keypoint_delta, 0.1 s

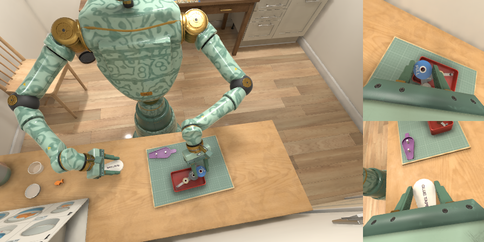R -272 794 207, 60 79 12, 21 -1 -98, 54. L 104 781 182, 25 78 -57, -92 0 -40, 45. Base. Camera 1727, 2 88 48, 100 -2 0

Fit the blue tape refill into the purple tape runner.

R500500500502500490498500510 L455499503536500508509499516 B500500500
